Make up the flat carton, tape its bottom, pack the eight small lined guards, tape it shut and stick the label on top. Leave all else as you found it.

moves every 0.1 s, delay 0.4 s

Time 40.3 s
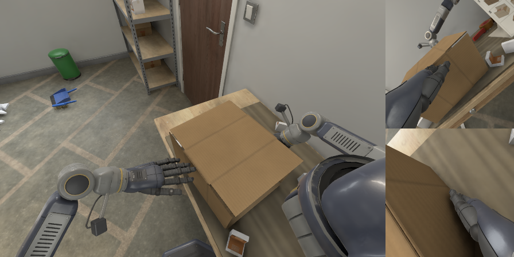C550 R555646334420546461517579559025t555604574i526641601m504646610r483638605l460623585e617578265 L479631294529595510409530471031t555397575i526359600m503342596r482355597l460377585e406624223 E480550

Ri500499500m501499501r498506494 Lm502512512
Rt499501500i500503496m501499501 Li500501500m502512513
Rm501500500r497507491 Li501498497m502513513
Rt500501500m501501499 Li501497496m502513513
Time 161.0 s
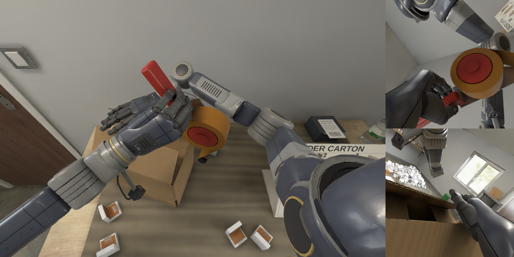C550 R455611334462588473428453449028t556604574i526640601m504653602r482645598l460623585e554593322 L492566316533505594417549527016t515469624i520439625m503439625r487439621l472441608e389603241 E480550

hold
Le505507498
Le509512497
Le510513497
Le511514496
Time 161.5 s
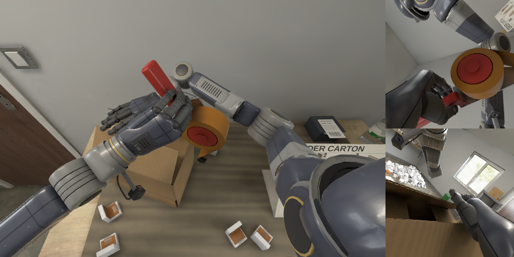C550 R455611334462588473428453449028t556604574i526640601m504653602r482645598l460623585e554593322 L492566316533505594417549527016t514469624i520439625m503439625r487439621l473440608e391605241 E480550

Le515516495
Le519519494
Le523522493
Le529524493
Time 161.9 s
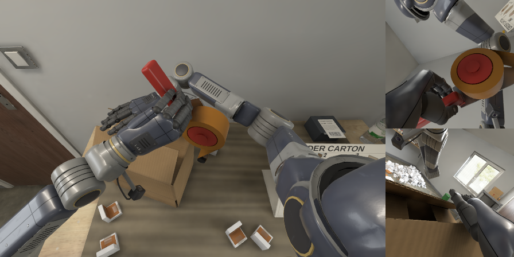C550 R455611334462588473428453449028t556604574i526640601m504653602r482645598l460623585e554592322 L492566316533505594417549527016t514469624i520439625m503439625r487439621l473440608e394610240 E480550

Le533524493
Le525517494
hold
hold
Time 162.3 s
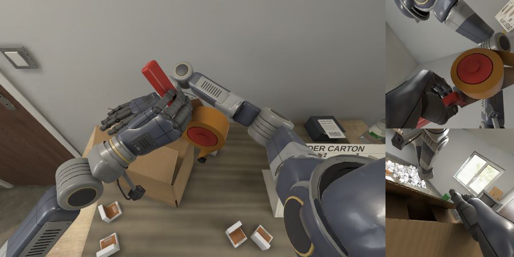C550 R455611334462588473428453449028t556604574i526640601m504653602r482645598l460623585e554593322 L492566316533505594417549527016t514469624i520439625m503439625r487439621l473440608e402618237 E480550

hold
R500510498 L505504496501499503500t504457477m500507497r501507497l499503499
R500521498 L510510494502499507500
R501525498 L513512493503500508500
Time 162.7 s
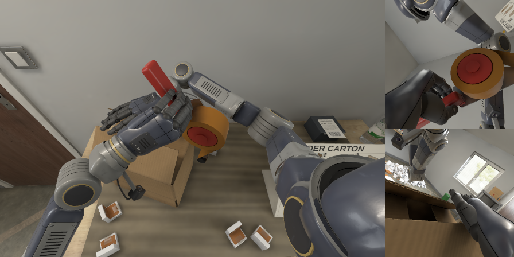C550 R455611334462588473428453449028t556604574i526640601m504653602r482645598l460623585e554592322 L492566316533505594417549527016t514469624i520439625m503439625r487439621l473440608e412625235 E480550

R501526500 L512512494503501508500
R501530500t500499501i501503496r500497503 L511512495503500508500
R500531499i501503496r500497503e497510495 L509512496503500508500
R500527498t502498502i501503495r500499501e498507496 L507512495502500508500
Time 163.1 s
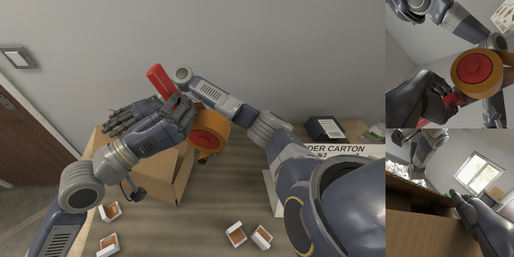C550 R455615334462588473428453449028t556604574i526640601m504653602r482645598l460623585e554595321 L494568315532505595414544527016t515469624i520439625m503438624r488439621l472441608e413626234 E480550

R500524497t501498502i500500499r500501498 L505512495502500507500
R500520497t503498503i500503496r500501498 L502512496502500506500
R500516498i500502497 L499513498501500505500
R500514498i501502497 L497514500501500504500
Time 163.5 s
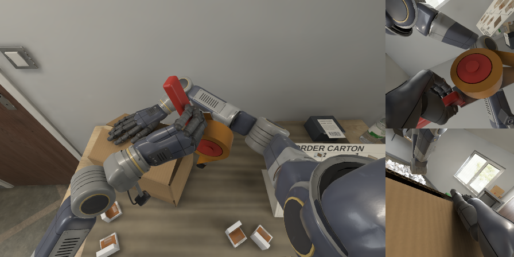C550 R455625334461588472428452449027t553605573i526641600m504653602r482644599l460623585e552599319 L499574314532505595409531529016t515469624i519439625m503438624r488439621l472441608e414626234 E480550

R499513498i502502497r500500501 L497513500501500503500
R499512498i502502497r500500501 L497507500501500502500
Ri502502496
Ri502502496
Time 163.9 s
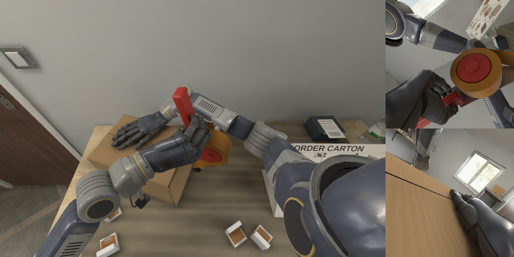C550 R455632334461588472428452450029t555604575i525642599m504653602r482645597l460623585e551601318 L500580313531505595407521530016t515469624i519438625m503438624r488439621l472441608e413626232 E480550

Ri503502496
Ri502502496 L499499499
Ri502502495 L496499495501502502500
Ri502503494 L493499491502503506500
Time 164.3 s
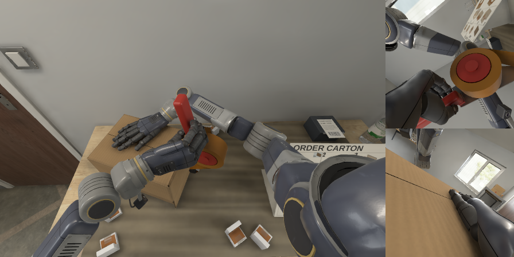C550 R455633335461588472428452450029t556604575i526643598m504653602r482645597l460623585e551602318 L499584313531505595406516530016t515469624i519438625m503438624r488439621l472441608e410625230 E480550

Ri502503493 L493500493503503510500t502458478i501522491m501507498r500506498
Ri500503494r500499501 L496500498505502514500
Ri499499500m500500501 L497499500506501516500i499521492l500503500
Ri498498504r500499500 L496499501506500517500i496520492l501502500
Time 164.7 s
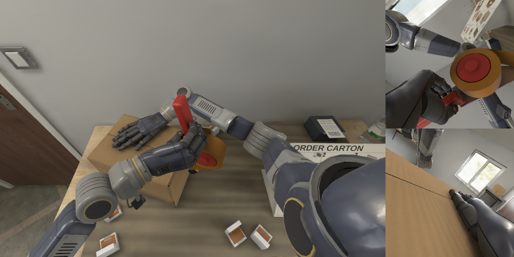C550 R455633335462588473428453450030t556604575i527644597m504653601r482645597l460623585e551601318 L498584312533505594406514532015t515469624i519438625m503438624r488439621l472441608e408624231 E480550

Ri499498504 L495499501506501517500t497460478i496523490m501508497
Ri499498503m500500499 L495499501506501517500i498527488m501510496r501505498l500497501
L495499501507501517500t495464480i500531487l499498501
Rt500500501m500501499r500499501 L495499501507501516500t494465481i503533486
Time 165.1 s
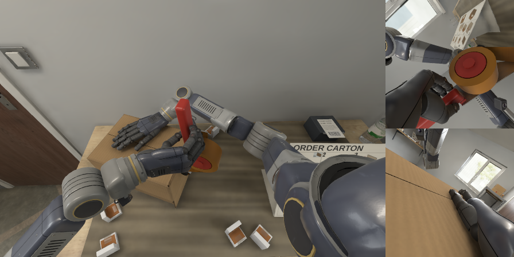C550 R455633335462588473428453449031t556604575i528646592m504654601r482645597l460623585e551601318 L497584311534505594406494535015t519467624i524436626m503438625r487440621l472442608e402619236 E480550

Rm500499501 L495500501506501517500t493465481i505534485
R499511499 L495499502506500516500t490466480i502533486m501508496r500501500
Rm500499501r501499502 L493495503t486466480i501531488l500499500
L490492503500500500500
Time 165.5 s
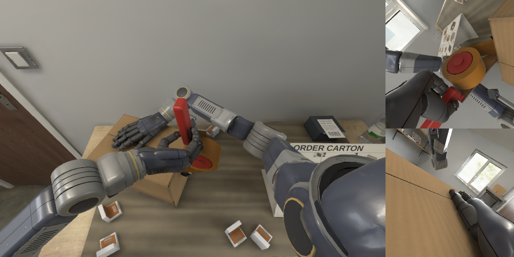C550 R455633334462588473428453449030t556604574i527644596m504654601r482645597l460623585e551601318 L495584311535505594413464534013t521463623i516432626m502438625r488444620l473441609e396610246 E480550

L489491503498500497500
Rr500500501 L490491503498499496500i502535486r500501500l500501500
L491490504499499495500
Rr500500499 L491490504499500495500i502533487m501506498
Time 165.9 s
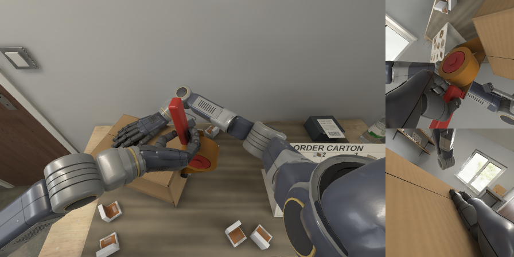C550 R454633335462588473428453449030t556604574i527644596m504654601r482645597l460623585e550601318 L493583312535505594420450532010t527460622i518430626m503440624r488445619l472441609e393603252 E480550

Rr500497503 L493494502
Rr500498501 Li501532488l500499500
Rr500499500 L497499501
hold
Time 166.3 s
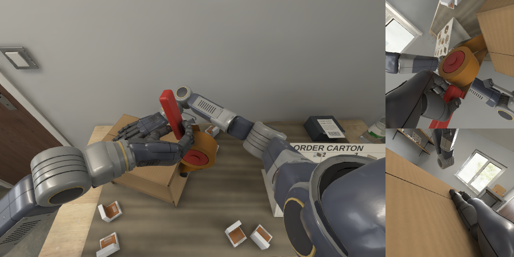C550 R455633335462588473428453449030t556604574i527644596m504654601r483645597l460623585e551601318 L490579313535505593416458534010t527460622i519430626m503440624r488446619l473441609e391602250 E480550

Rr500499502 L497499501500499501500
Rr500499502 L493498502499499498500i500532488m501507497l500501500
L488497504498499494500
Rr500500501 L485497505497500492500
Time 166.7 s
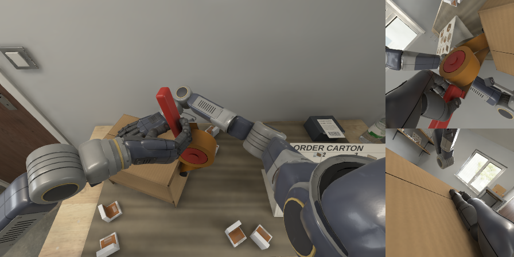C550 R455633335462588473428453449030t556604574i527644596m504654601r483645597l460623585e551601318 L489578313536505593415460534011t528460622i520429627m503440625r488446619l473440609e391602248 E480550

L485497505497500492500
L485497505497499492500
L486497505497499492500
Rm500499501 L486497505497499492500
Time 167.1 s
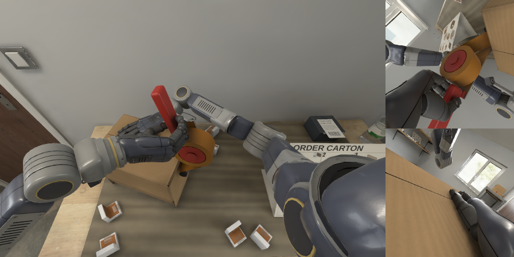C550 R454633335462588473428453449030t556604574i527644596m504654601r482645597l460623585e550601318 L487577314536505593412468535011t528460622i522429627m504440625r488446619l473441609e390604245 E480550

Rr500499500 L485498505497499491500i498531488l500499500
L485499505497499491500
Rr500499500 L486499505497499491500
Rr500500499 L486499505497499491500i496530489m501508496l500501500
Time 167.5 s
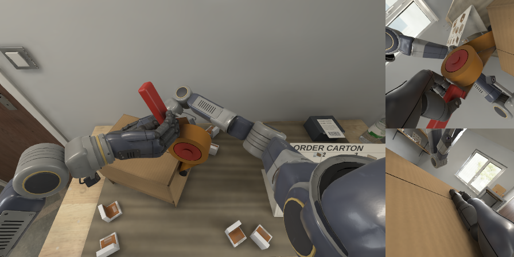C550 R455633335462588473428453449030t556604574i527644596m504654601r482645597l460623585e551601318 L482576316537505593409483537011t528461622i523429627m504439625r488446619l473441609e391609238 E480550

Rr499500498 L486499505497499491500
L487499505497499491500i495534486m501509495
Rr499500498 L488499505497499492500
Rr500500497 L488499504497499492500r501503499l500499500
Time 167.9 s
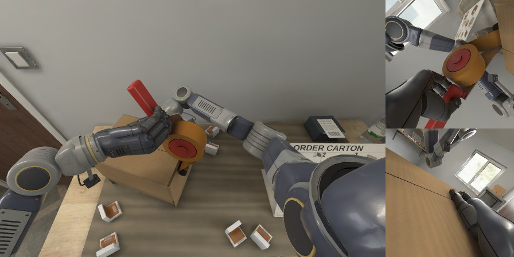C550 R454633335461588473428453449030t555604574i527644596m504654602r483644598l460623585e551601318 L478576317538504593407500538012t528461622i525429627m504439625r488446619l473440609e395614232 E480550

Rr500501497 L487498504497499492500
Rr500502495 L487499504497499491500
Rr500500499 L486500505496499490500
Rt500499502r500500502 L484501505496499490500
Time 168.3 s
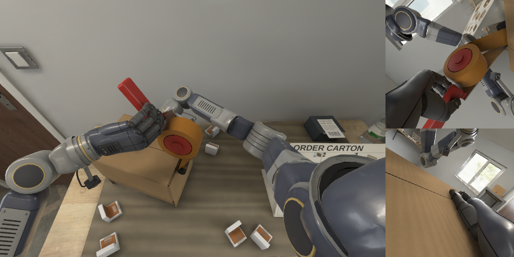C550 R455633335461588473428453449030t555604574i527644596m504654602r482645598l460623585e551601318 L473576319538503593408515537013t527462622i525430627m505438625r488445620l473442609e400619228 E480550

Rr500500502 L483501506496499492500
Rr500499502 L482501506497499495500t486464479i494531487m500509496r500504499l500501500
Rt501499501 L481502507499500497500e497499499
L479502507500500498500i493527490m500508497r501503499e496498500
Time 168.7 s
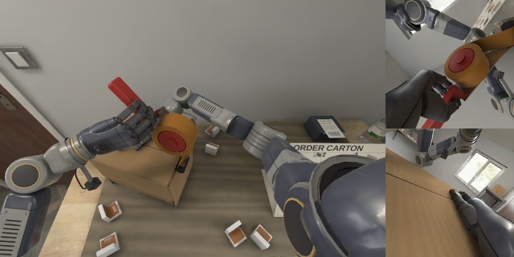C550 R455633335462588473428453449030t556604574i527644596m504654602r482646595l460623585e551601318 L468576321538503593411531535013t526463623i525431626m505438625r488445620l473441609e406623225 E480550

L478502507499499499500r500498500e495498501
L480503507499500499500i493531487l500499500e495498502
R499509498 L483502506500500498500i499532486m501509496r501505498e496498502
R498502496501501500500 L489502504
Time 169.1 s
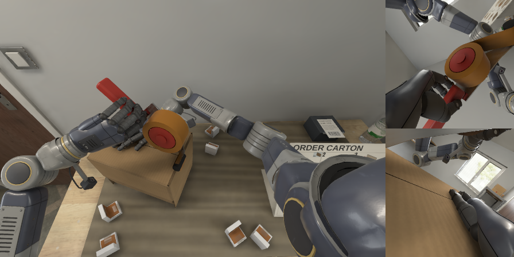C550 R455633335462588473428453449030t556604575i527644596m504654602r482645597l460623585e550601319 L461576323538503593415540534013t528464623i529432626m505440624r488447620l473441609e408625224 E480550

R499493495500502500500t500499501 L494501502
R508489502501502500500e510496501 Li501532486l500501500
R520489512502501499500e513491503 L501499498500500501500
R529493519502501498500t500499500e512490504 L502499497
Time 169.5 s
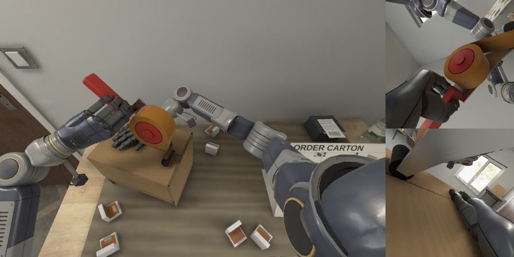C550 R455633334462588473428453449030t556604575i527644596m504654602r482645597l460623585e551601318 L453577326537502593416544532014t521463623i520432626m504437625r488443621l473441609e407624224 E480550

R533495524502501498500t500501499e511490504
R534496527502500497500e509488505
R532497526502500497500e506488506
R526501520502500498500e504491504
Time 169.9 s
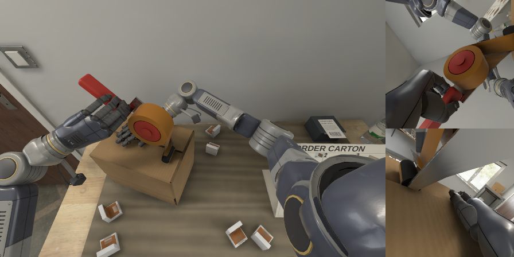C550 R459629336463589475426455450030t556603575i527644596m505653602r482645597l460623585e556600318 L453577326537503593416544532014t521464623i519432626m505437625r488444621l473441609e407624223 E480550

R518506513501500498500 Lt491463479r500506497l499499500
R510511506
R503514501
R501511499
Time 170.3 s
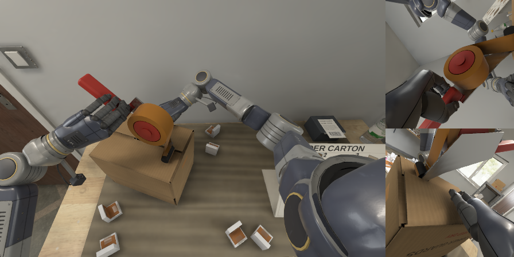C550 R473628348466591478424459450030t556604575i527644596m505653602r482645597l460623585e560595320 L453577326537503593416543532014t521464623i519432626m505437625r488443621l473441609e407624223 E480550

Ri500498503
Rt501500500m500497504r500498503
Ri501497504m500496505
Rt501499500i501496504r500497504 L501500501
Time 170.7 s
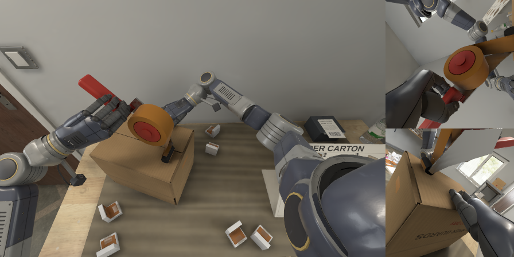C550 R478632352466592478424460449032t556604574i526645594m504656599r482646595l460623585e560595320 L453577326537503593416543532014t521464623i519433626m505438625r488444620l472440609e407624223 E480550

Rr500499502 L502499508
Rt499500500 L503498515
Ri501496504m500496505r500498502 L503498519
Rr501497503 L502498519
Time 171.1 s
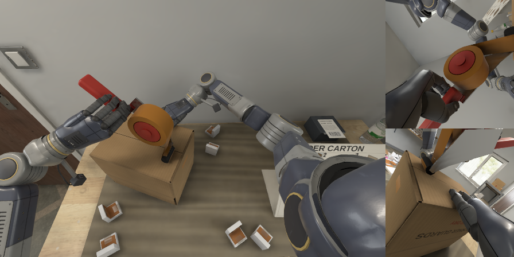C550 R478632352466591478424459450032t556604574i527645595m504656599r482647596l460623585e560596320 L453577326537503593416543532014t521464623i519433626m505438625r488444620l472440609e407624223 E480550

Rr500498502 L495499515500500500500
Ri500496505r501497503 L487501510500500499500
Rm501497503r500498501 L482503507500500498500i500530487r501507497l500501500e496497503
Rr501497502 L480503506500500497500e496497502
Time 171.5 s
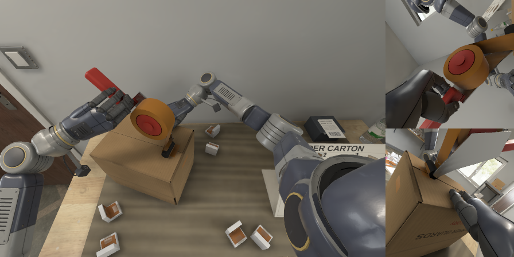C550 R478632352466591478424459450031t555604574i527644595m504655600r482646597l460623585e560596320 L454577333537503593416543532014t520464623i519433625m505438625r488444620l472440609e405622229 E480550

Rm501496504r500498501 L479503507499499498500
Rm501495505r501498500 L479504507499499499500i496527490m500508497l500499500
Rr501499499 L479504507500500499500
Ri501496504r501500498 L480504507500500499500
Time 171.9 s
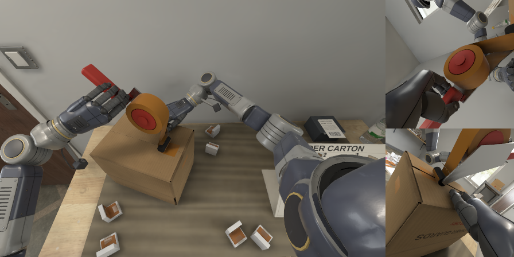C550 R478632352465591478424459450030t555604574i527644596m504654601r482645598l460623585e560596320 L448577338538503593417546532014t522465623i523433626m505438625r488444620l472441609e403620232 E480550

Rr500500498 L481504507499500499500t489461478i495529488l500501500
Ri501496505m500494506r500502497 L480503507500500499500
Rr500499502 L480503507500500499500e492493506
Rr500501501 L480503506499500499500i495527489e492492506
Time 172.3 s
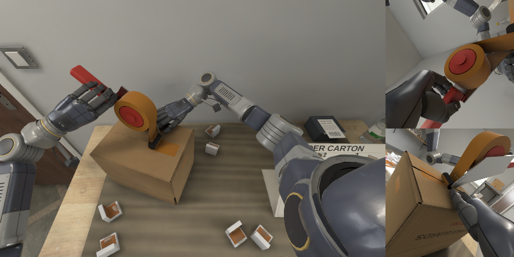C550 R478632352465591477424459450030t555604574i527644596m504654601r483645596l460623585e560596320 L438579341537502593420551531015t523465623i525433626m505439625r488445620l472440609e402619234 E480550

Rm501494507r500499502 L479503506500499499500e493492506
Ri501495505r500499502 L479504507500500499500i495529488r501505498l500499500e494492508
R501506499m501493507 L480504507499500499500
Ri501496505m501493508 L480504507499500497500
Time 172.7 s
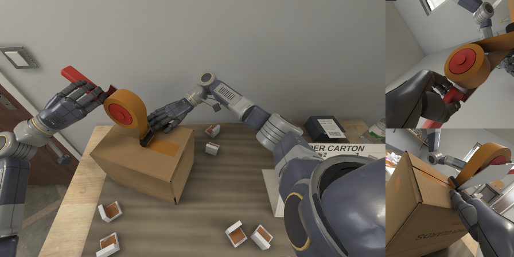C550 R478632352465591477424459450030t555604574i526644596m504654600r483646595l460623585e560596320 L429580344538502592422555531014t523465623i525433626m505439625r488445620l473441609e400617236 E480550

R501506498i501495505m500493508r500498502 L481504507499500497500i498530487l500501500e503497512
R501507498i501495505 L481504506499500498500e503497513
Ri501495506r500498503 L481505506499500498500e501496512
R500508498i501495506m500492509 L480504507499499497500e501495513
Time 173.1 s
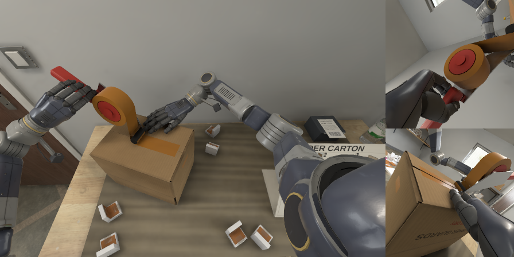C550 R478632352465591477424458450030t555604574i527644596m505654600r483646596l460623585e560596320 L420582347538502593425559529014t522465623i522433626m505438625r488445620l473441609e398614238 E480550

R500508498t499500500 L481504507499500497500l500499500
R501509498i501493507r499497503 L480505506499500497500
Rt500500501i501494506m501492508 L480505507499499497500
R501509498t501500501m501491509 L480505507499499497500e500491516
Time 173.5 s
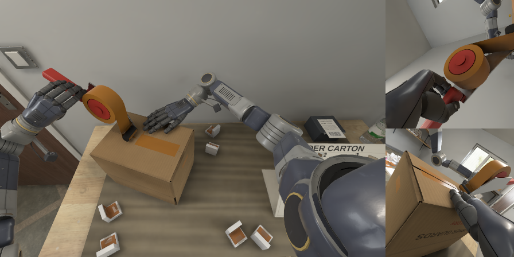C550 R478632352465591477424458450031t555604574i527645596m504655600r483646596l460623585e560596320 L411584350538502592428563528014t521465623i521433626m505438625r488445620l473442609e399613243 E480550

R501510499t500500501m501492509l501500500 L481505507499500497500e500489518
R501511499t501499501m501491509r500497504 L483504507499500497500
Rt502499501i501493507m501490510 L489501504
Rm501491510r500496504
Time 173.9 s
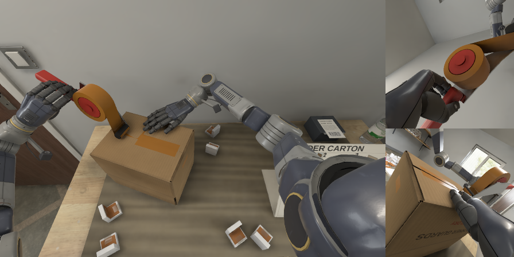C550 R478632352464590477425457450030t555604574i527644596m504654601r482646596l460623585e560596320 L402587354538501593432568527014t521465623i521433626m505438625r488445620l473441609e398610248 E480550

R501510498m500490510r499497503
Rt500499501r499497503
R501510498503499495500i500493508r500496504l500499501
Ri500492508m500490510r500496505
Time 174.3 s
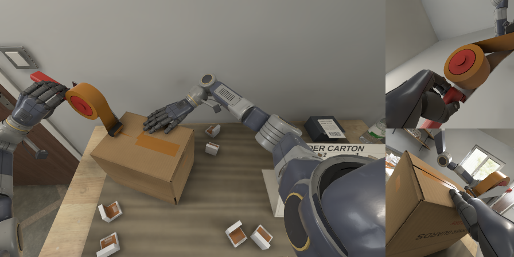C550 R478633352464590477425457450030t556604574i527644595m505654600r482646596l460623585e560596320 L396588356538501593435571526014t521465623i521433626m505438625r488444620l473441609e398606254 E480550

Rt500499502m501489511r500496505 L501501500
L502501500
Ri501492508
Rt501499501i501492509r500496504l500500501
Ri501493508l499500500
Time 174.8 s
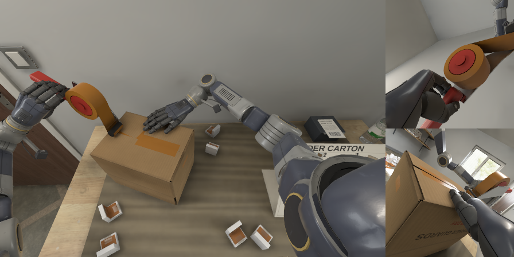C550 R478632352463590477425457450030t555604574i527644596m504654601r482645596l460623585e560596320 L396588356538501593435571526014t521465623i521433626m505438625r488444620l473441609e398606254 E480550

Ri501492509
Ri501492508 L500499500501500502500
Ri501492508l500501498 L499499500502500505500
Rm501490511r500496504 L498499501503500507500
